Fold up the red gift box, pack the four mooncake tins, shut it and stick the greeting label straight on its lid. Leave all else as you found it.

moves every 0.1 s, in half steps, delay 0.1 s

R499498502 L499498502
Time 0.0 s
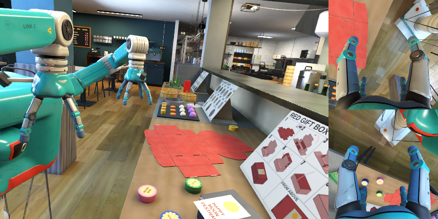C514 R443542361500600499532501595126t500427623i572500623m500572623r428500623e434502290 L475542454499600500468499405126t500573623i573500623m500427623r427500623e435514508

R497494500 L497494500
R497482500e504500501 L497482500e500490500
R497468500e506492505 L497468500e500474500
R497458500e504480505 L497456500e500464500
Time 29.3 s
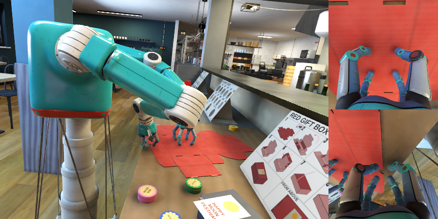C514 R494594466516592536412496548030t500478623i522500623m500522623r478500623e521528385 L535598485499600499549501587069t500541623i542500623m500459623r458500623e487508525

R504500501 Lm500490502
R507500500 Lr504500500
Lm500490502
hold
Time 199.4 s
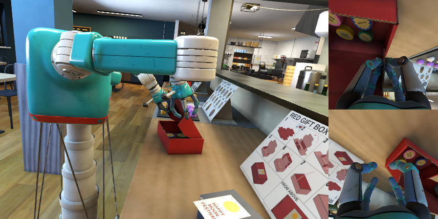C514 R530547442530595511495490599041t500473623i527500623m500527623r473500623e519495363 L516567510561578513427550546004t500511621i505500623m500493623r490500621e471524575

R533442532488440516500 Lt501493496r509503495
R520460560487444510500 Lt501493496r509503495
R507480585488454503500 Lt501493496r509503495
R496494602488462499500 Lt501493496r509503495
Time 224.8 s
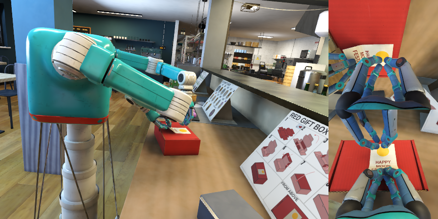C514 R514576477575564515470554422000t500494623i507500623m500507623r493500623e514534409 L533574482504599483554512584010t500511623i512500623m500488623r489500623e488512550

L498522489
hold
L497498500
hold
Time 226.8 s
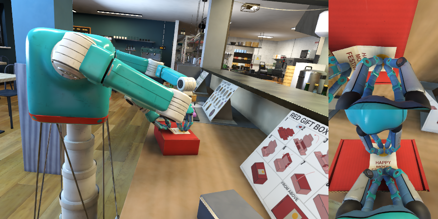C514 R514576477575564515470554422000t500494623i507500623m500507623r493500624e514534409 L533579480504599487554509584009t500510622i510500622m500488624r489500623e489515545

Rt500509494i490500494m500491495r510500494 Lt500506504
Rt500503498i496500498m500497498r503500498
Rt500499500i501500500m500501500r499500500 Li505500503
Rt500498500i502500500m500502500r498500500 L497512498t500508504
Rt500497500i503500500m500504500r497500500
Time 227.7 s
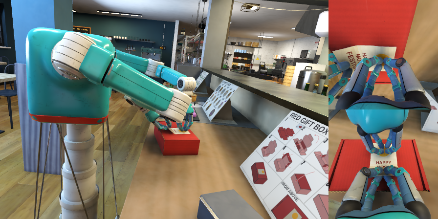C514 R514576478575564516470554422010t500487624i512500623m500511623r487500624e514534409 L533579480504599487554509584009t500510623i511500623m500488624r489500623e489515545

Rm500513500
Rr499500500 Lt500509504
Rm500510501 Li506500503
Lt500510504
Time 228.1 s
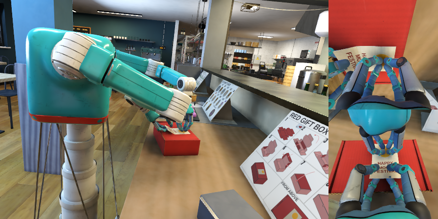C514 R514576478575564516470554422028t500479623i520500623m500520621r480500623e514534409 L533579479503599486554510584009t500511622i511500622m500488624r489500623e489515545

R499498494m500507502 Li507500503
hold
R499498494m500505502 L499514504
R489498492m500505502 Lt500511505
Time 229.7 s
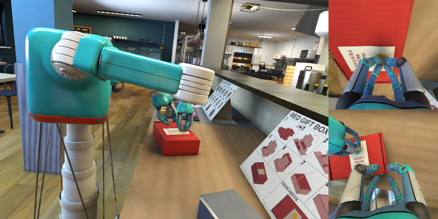C514 R515558448541590513442537428028t500479623i520500623m500521623r480500623e521511374 L533579479504599486554510584010t500511623i511500623m500488624r489500623e489515545

R546476412503520547500e459486397
R538480429501516538500e465494429
R525486449500510527500e476492455 L499512504t500511504i508500503
R512492474499506514500
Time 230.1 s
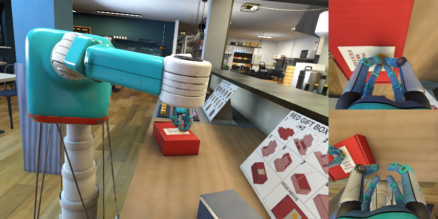C514 R524553429511599512423516438028t500479623i520500623m500521623r480500623e513507351 L533579479503599486554510584011t500512623i512500623m500488624r489500623e489515545

R503496492 L499514504
Lt500510504
hold
hold
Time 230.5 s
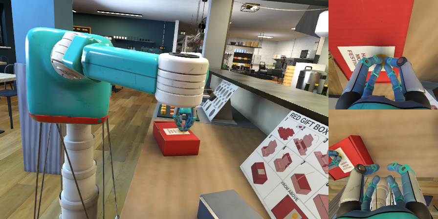C514 R526552426505599512421511440028t500479623i520500623m500521623r480500623e512506348 L533579479504599486554510584011t500512623i512500623m500488624r489500623e489515545

Lt500509504
R503500502
hold
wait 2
L495498504t500508504
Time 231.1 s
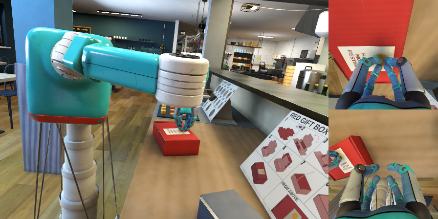C514 R526553426505599512421511440028t500479623i520500623m500521623r480500623e512506349 L533579479504599486554510584011t500512623i512500623m500488624r489500623e489515545

L486484502
L468484496
L454492491t500498499i496500499
L463508493t500494497i494500498
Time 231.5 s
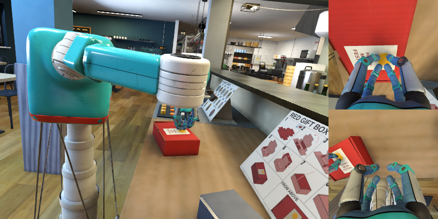C514 R526553426504599512421511440028t500479623i520500623m500521623r480500623e512506349 L530577479503599487554510584018t500519627i519500626m500488624r489500623e489514547

L481518496t500493497i494500498
L490512497i496500498
L488498496t500498499
L475488494
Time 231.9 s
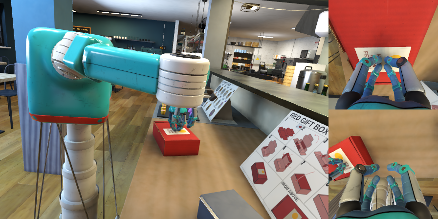C514 R526553426505599512421511440028t500479623i520500623m500521623r480500623e512506349 L524579478503599487553510584011t500512623i512500624m500488624r489500623e488515548

L463482493
L462492491
L467508491
L479520494
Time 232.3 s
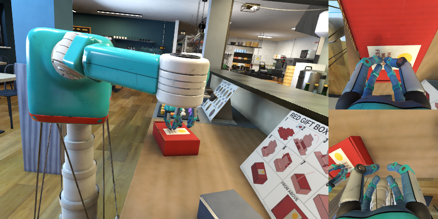C514 R526553426505599512421511440028t500479623i520500623m500521623r480500623e512506349 L518577476503599487554510584010t500512623i512500623m500488624r489500623e488515550

L490524497
L496516499
L496516499
Lt500502502
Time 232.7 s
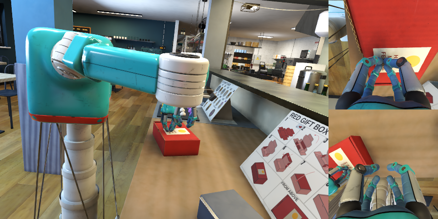C514 R526553426505599512421511440028t500479623i520500623m500521623r480500623e512506349 L515580476504599487554509584009t500510622i510500622m500488624r489500623e487516550

Lt500503502i502500502
L496510499t500508503i508500502m500496500r495500500
L495484504t500519502i518500502m500487500r486500500
L492452514t500529501i529500501m500481500r480500500
L490424537t500521500i520500500e493452540
L485418561501498498500t500507499i509500499
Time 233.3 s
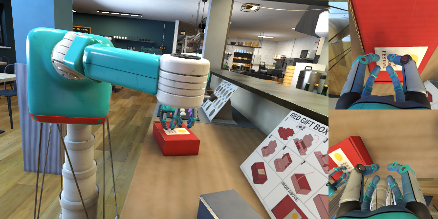C514 R526553426504599512421511440028t500479623i520500623m500521623r480500623e512506349 L515575477503599487554510584034t500526624i524500624m500479623r479500623e487514552

L480434580502498497500t500498500i500500499
L477454595502500497500i498500500
L474466603502500497500
L472468604504500498500t500499500
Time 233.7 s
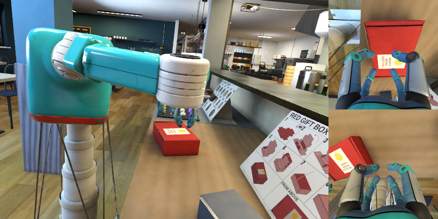C514 R526553426505599512421511440028t500479623i520500623m500521623r480500623e512506349 L511561494505599488553507584051t500533623i533500623m500469624r468500623e480504568

L474468603504500498500
L474470598504500498500
L478474583
L482478564501502498500
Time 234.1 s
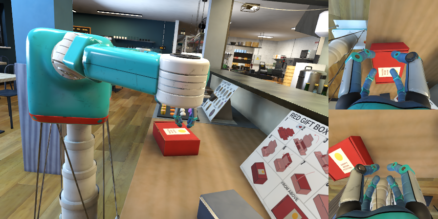C514 R526553426505599512421511440028t500479623i520500623m500521623r480500623e512506349 L506555517508599491553504585050t500532623i532500623m500469624r468500623e465499585

L491486536
hold
hold
hold
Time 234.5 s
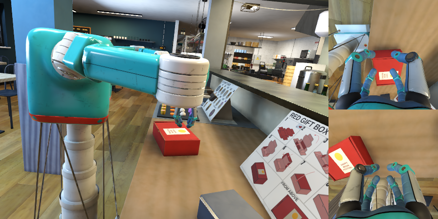C514 R526553426505599512421511440028t500479623i520500623m500521623r480500623e512506349 L504552526509599491554503584050t500532623i532500623m500469624r468500623e457496591

hold
hold
hold
hold
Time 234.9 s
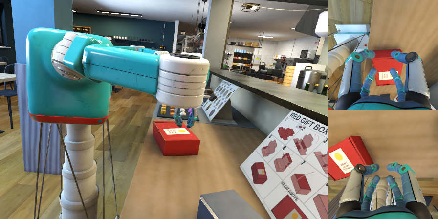C514 R526553426505599512421511440028t500479623i520500623m500521623r480500623e512506349 L504552526508599491554503584050t500532623i532500623m500469624r468500623e458496590

hold
hold
hold
hold
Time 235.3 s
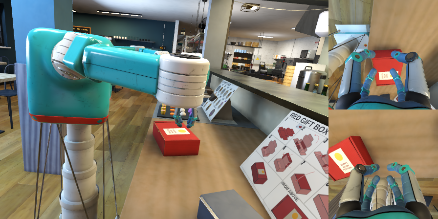C514 R526553426505599512421511440028t500479623i520500623m500521623r480500623e512506349 L504552526508599491554503584050t500532623i532500623m500469624r468500623e458496590

done
